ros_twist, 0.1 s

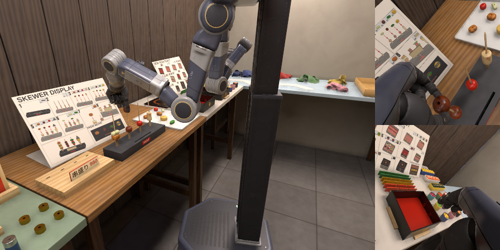R 41 -560 253, 15 -31 -94, 40 -85 34, 96, tips 15 -12 123, 21 106 124, 4 106 125, -13 107 122, -28 104 102. L 460 90 182, -19 -5 -98, -67 73 9, 13, tips 15 -26 124, 15 -64 125, 7 -45 63, -10 -42 56, -22 -42 51. Base. Camera 40 967 497, 16 -91 -39, -99 -17 -1

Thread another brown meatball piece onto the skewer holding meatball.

right_twist: {linear: {x: 0.000, y: 0.000, z: 0.000}, angular: {x: 0.00, y: 0.00, z: 0.00}}
right_gripper: {position: 0.096}
right_thumb: {thumb_x: 0.000, thumb_y: 0.000, thumb_z: 0.000}
right_index: {index_x: 0.000, index_y: 0.000, index_z: 0.000}
right_middle: {middle_x: 0.000, middle_y: 0.000, middle_z: 0.000}
right_ring: {ring_x: 0.000, ring_y: 0.000, ring_z: 0.000}
right_little: {little_x: 0.000, little_y: 0.000, little_z: 0.000}
left_twist: {linear: {x: 0.009, y: -0.006, z: -0.125}, angular: {x: 0.00, y: 0.00, z: 0.00}}
left_gripper: {position: 0.000}
left_thumb: {thumb_x: 0.000, thumb_y: 0.000, thumb_z: 0.000}
left_index: {index_x: 0.000, index_y: 0.000, index_z: 0.000}
left_middle: {middle_x: 0.000, middle_y: 0.000, middle_z: 0.000}
left_ring: {ring_x: 0.000, ring_y: 0.000, ring_z: 0.000}
left_little: {little_x: 0.000, little_y: 0.000, little_z: 0.000}
cmd_vel: {linear: {x: 0.000, y: 0.000}, angular: {z: 0.00}}
